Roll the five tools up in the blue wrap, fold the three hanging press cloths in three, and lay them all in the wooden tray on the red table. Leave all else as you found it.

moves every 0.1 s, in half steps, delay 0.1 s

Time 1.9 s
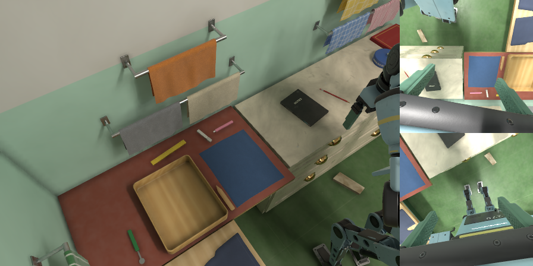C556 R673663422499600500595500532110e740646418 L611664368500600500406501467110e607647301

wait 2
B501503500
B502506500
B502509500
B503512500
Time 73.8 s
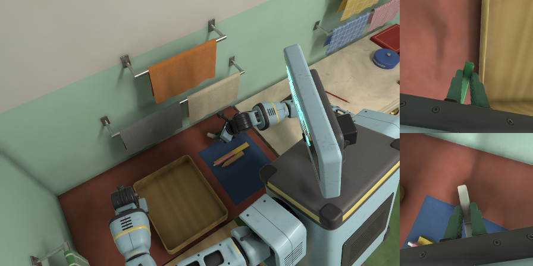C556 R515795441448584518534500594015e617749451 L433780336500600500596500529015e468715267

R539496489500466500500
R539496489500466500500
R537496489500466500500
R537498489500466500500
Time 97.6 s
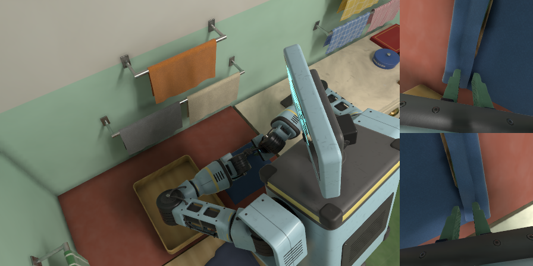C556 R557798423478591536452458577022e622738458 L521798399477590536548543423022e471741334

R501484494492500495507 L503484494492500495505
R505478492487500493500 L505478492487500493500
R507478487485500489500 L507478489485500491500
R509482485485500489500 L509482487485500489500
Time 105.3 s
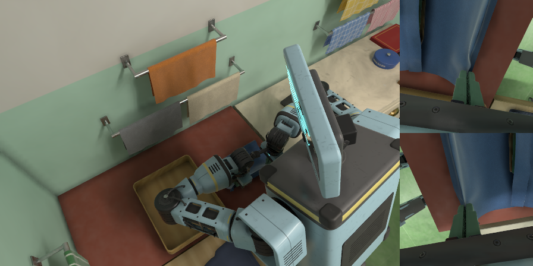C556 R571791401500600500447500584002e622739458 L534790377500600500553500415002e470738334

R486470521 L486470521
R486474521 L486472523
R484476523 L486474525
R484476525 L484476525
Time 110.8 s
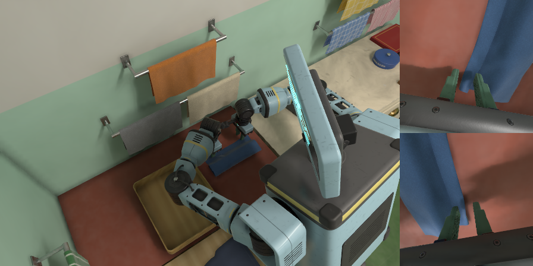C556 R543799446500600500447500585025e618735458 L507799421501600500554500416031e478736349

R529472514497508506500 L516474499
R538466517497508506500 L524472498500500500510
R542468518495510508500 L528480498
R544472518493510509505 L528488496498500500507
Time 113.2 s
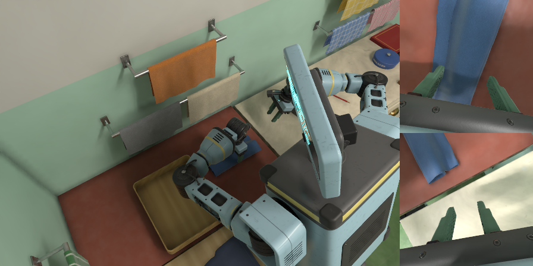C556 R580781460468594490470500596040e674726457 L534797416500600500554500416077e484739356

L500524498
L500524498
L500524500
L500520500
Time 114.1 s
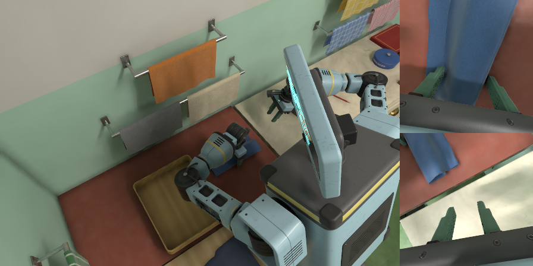C556 R580781460468594490470500595040e674725457 L534804416501600500554500416077e485742355

hold
L502500502500498500496
hold
L500500500500500500496
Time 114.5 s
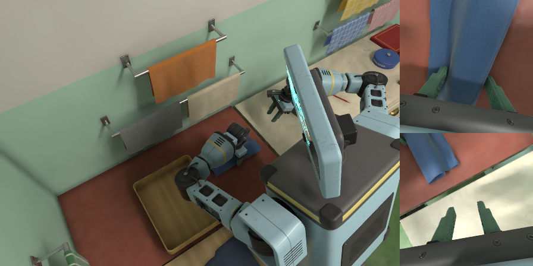C556 R580781460468594490470500595040e674726457 L534804416500600500555500417069e486742356

hold
L500500500500500500496
L500500500
L500500500500500500497
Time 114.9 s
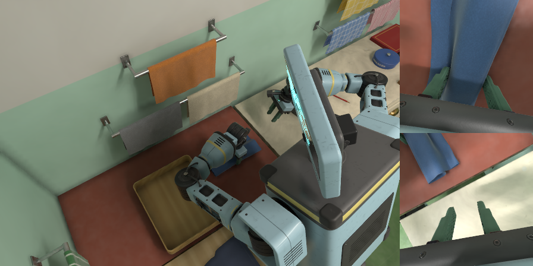C556 R580781460468594490470500595040e674726457 L534804416500600500555500416061e486742356

hold
hold
L500500500500500500496
hold
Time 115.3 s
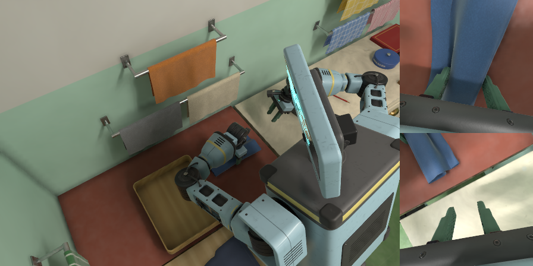C556 R580781460468594490470500595040e674725457 L534804416500600500555500416054e486742356

L500500500500500500496
hold
L500500500500500500496
hold
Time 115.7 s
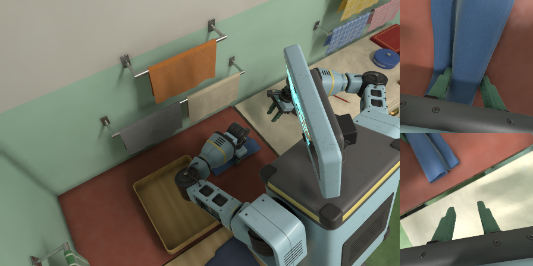C556 R580781460468594490470500595040e674725457 L534804416500600500555500416047e486742356

L500500500500500500496
hold
L498500500500500500496
L500500500500500500505
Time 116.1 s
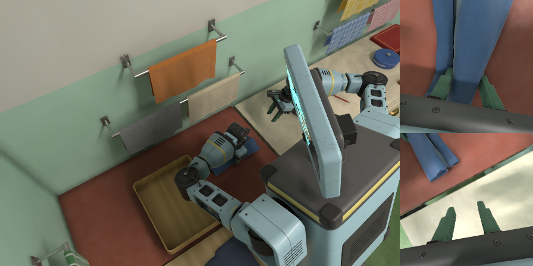C556 R580781460468594490470500595040e674726457 L534804416500600500555500416045e486742356

hold
hold
hold
hold
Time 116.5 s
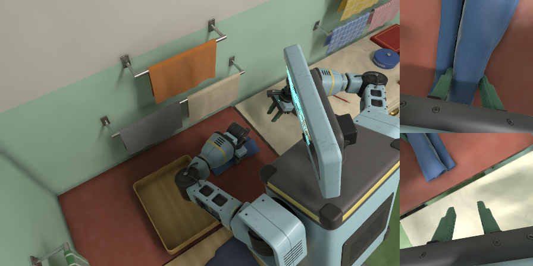C556 R580781460468594490470500595040e674726457 L534804416500600500555500416045e486742356

hold
hold
hold
hold
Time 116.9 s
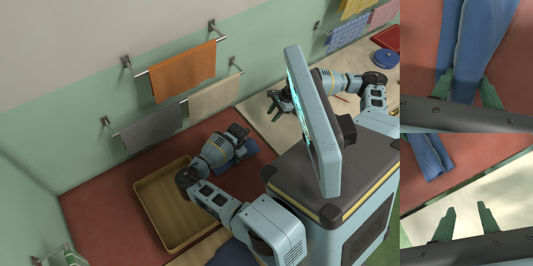C556 R580781460468594490470500595040e674725457 L534804416500600500555500416045e486742356

hold
hold
hold
hold
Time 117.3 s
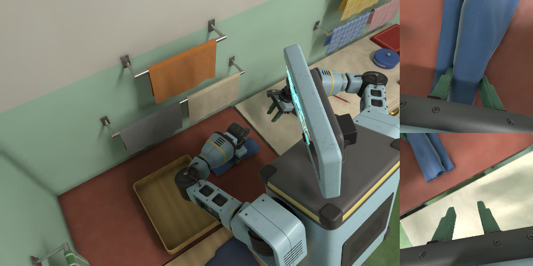C556 R580781460468594490470500595040e674725457 L534804416500600500555500416045e486742356

L500500500
hold
hold
hold
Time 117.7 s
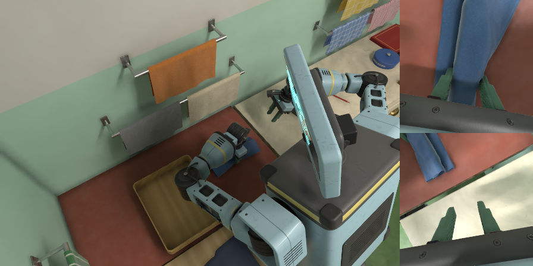C556 R580781460468594490470500595040e674725457 L534804416500600500555500416045e486742356

hold
hold
hold
hold
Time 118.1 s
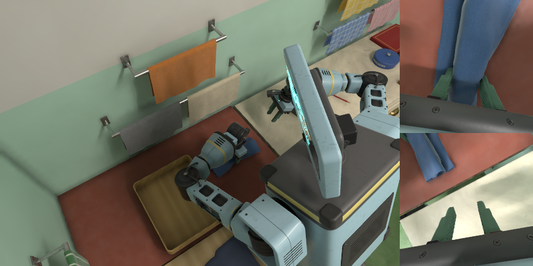C556 R580781460468594490470500595040e674725457 L534804416500600500555500416045e486742356

hold
hold
hold
L500492500
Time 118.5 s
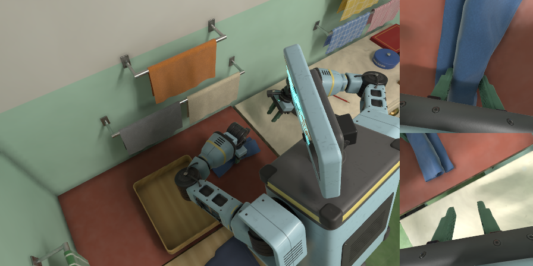C556 R580781460468594490470500595040e674726457 L534804416500600500555500416045e486742356

L498480500
L498468502
L500462502500502500500
L500458500
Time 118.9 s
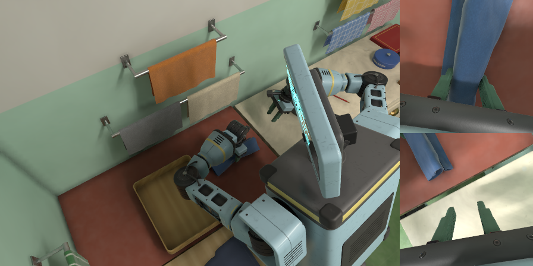C556 R580781460468594490470500595040e674725457 L534798416500600500555500416045e485739356

L500458500
L500460498
L500460498500498500500
L500458498
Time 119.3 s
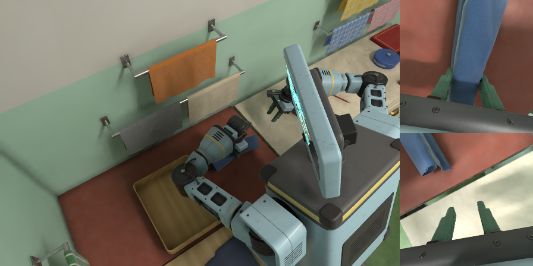C556 R580781460468594490470500595040e674725457 L534790416500600500554500416045e484736357

L500460498500498498500
L500458498500498498500
L500458496500496500500
L500460496500496500500
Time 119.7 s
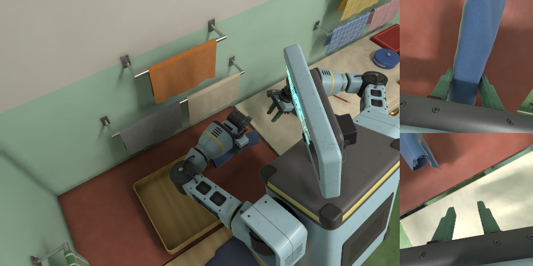C556 R580781460468594490470500595040e674726457 L534781416500600500556500417045e482732357

L500462496500496500500
L502470496
L500478498500498500500
L500488500
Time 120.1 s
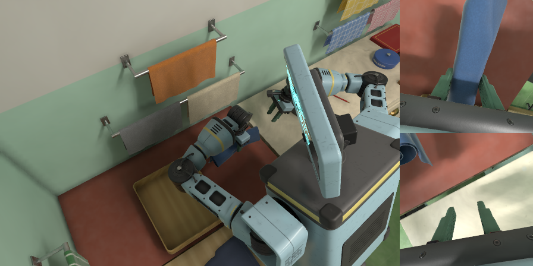C556 R580781460468594490470500595040e674725457 L534774415500600501558501419045e481728357

hold
hold
hold
hold
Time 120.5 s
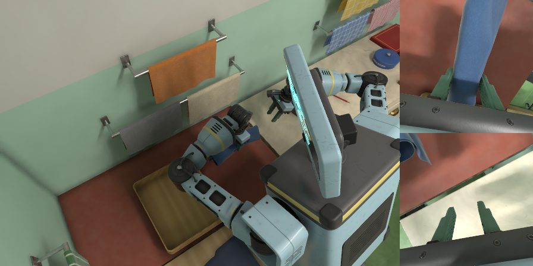C556 R580781460468594490470500595040e674726457 L534773415500600501559501419045e481727358

hold
hold
hold
hold
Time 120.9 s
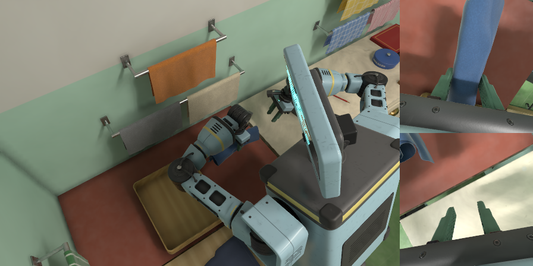C556 R580781460468594490470500595040e674725457 L534773415500600501559501419045e481727358

hold
hold
hold
hold
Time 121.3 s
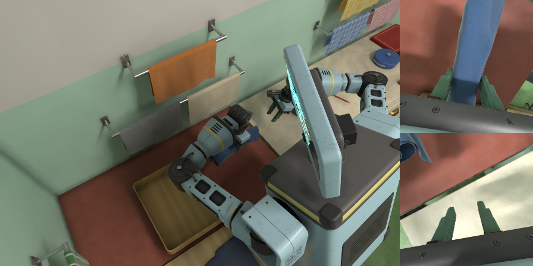C556 R580781460468594490470500595040e674725457 L534773415500600501559501419045e481727358

hold
hold
hold
hold
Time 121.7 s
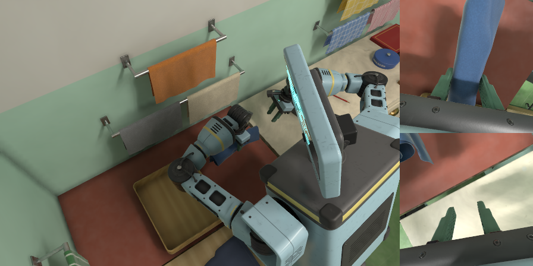C556 R580781460468594490470500595040e674725457 L534773415500600501559501419045e481727358

hold
hold
hold
hold
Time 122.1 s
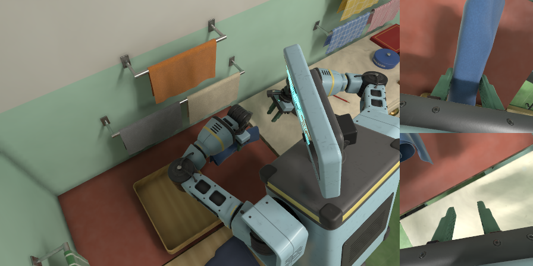C556 R580781460468594490470500595040e674726457 L534773415500600501559501419045e481727358

hold
hold
hold
hold
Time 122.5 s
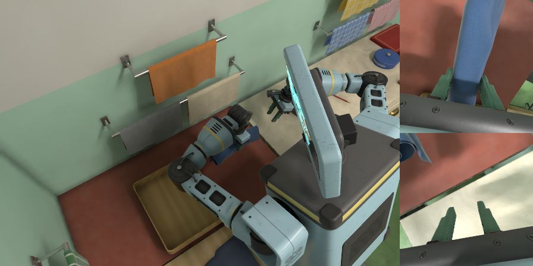C556 R580781460468594490470500595040e674726457 L534773415500600501559501419045e481727358

hold
hold
hold
hold
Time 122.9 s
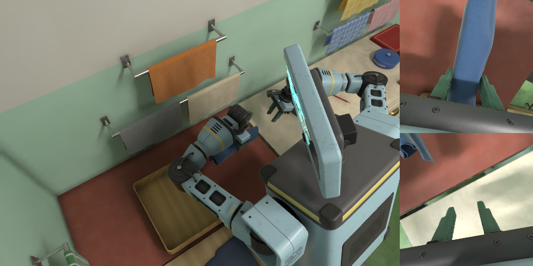C556 R580781460468594490470500595040e674725457 L534773415500600500558500419045e481727358

hold
hold
hold
hold
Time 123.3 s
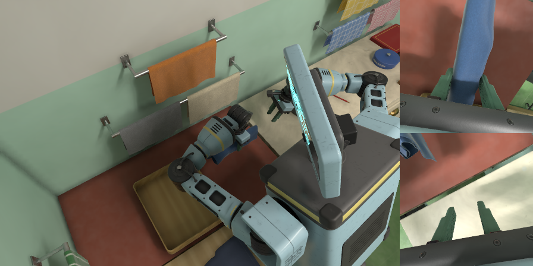C556 R580781460468594490470500595040e674726457 L534773415500600500559500419045e481727358

hold
hold
hold
hold
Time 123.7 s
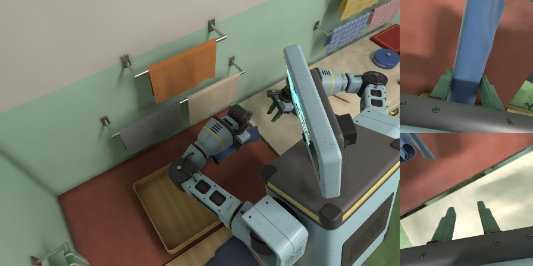C556 R580781460468594490470500595040e674725457 L534773415500600500559500419045e481727358

hold
hold
hold
hold
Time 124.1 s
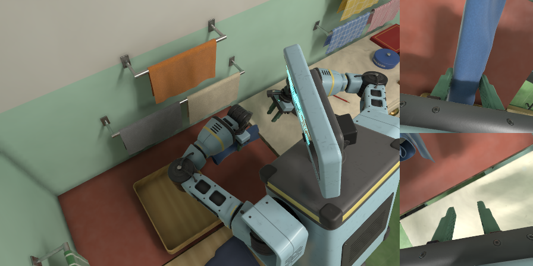C556 R580781460468594490470500595040e674726457 L534773415500600500559500419045e481727358

hold
hold
hold
hold
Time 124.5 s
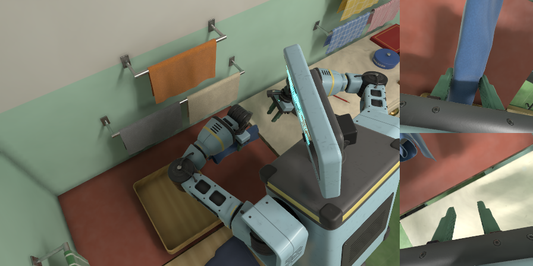C556 R580781460468594490470500595040e674726457 L534773415500600501559501419045e481727358

hold
hold
hold
hold
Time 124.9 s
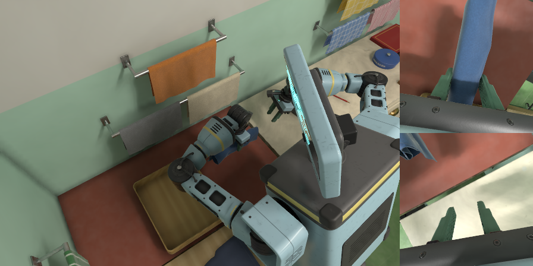C556 R580781460468594490470500595040e674725457 L534773415500600500558500419045e481727358

hold
hold
hold
hold
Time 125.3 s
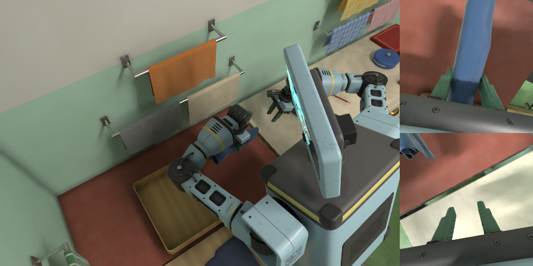C556 R580781460468594490470500595040e674725457 L534773415500600500559500419045e481727358

hold
hold
hold
hold
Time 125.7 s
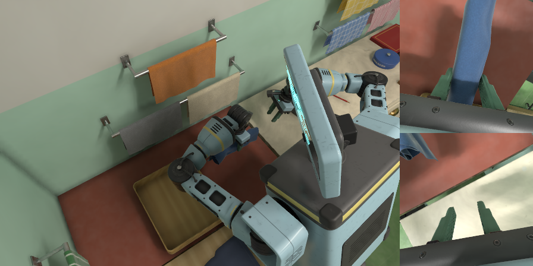C556 R580781460468594490470500595040e674726457 L534773415500600500559500419045e481727358

hold
hold
hold
hold
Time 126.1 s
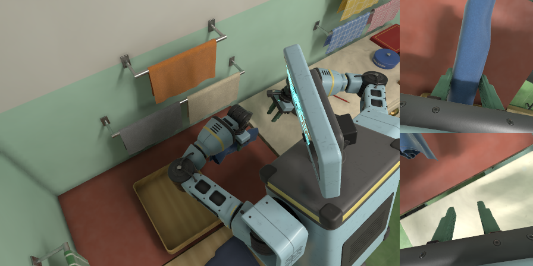C556 R580781460468594490470500595040e674725457 L534773415500600500559500419045e481727358

hold
hold
hold
hold
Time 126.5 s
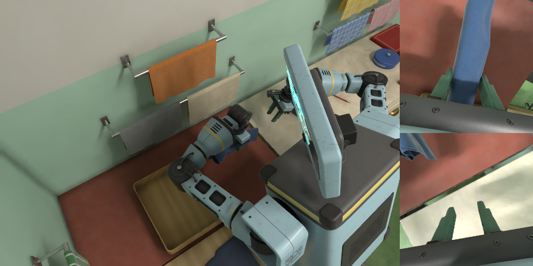C556 R580781460468594490470500595040e674726457 L534773415500600500559500419045e481727358

hold
hold
hold
hold
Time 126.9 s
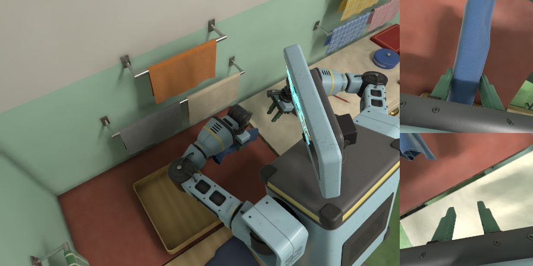C556 R580781460468594490470500595040e674726457 L534773415500600500559500419045e481727358

hold
hold
hold
hold
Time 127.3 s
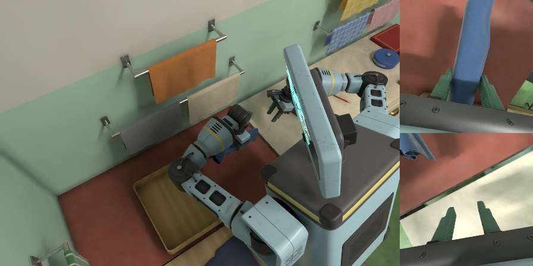C556 R580781460468594490470500595040e674725457 L534773415500600500559500419045e481727358

hold
hold
hold
hold
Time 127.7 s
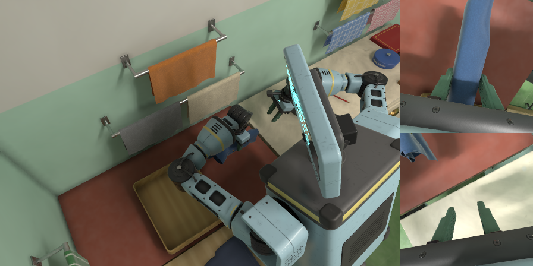C556 R580781460468594490470500595040e674725457 L534773415500600500559500419045e481727358

hold
hold
hold
hold
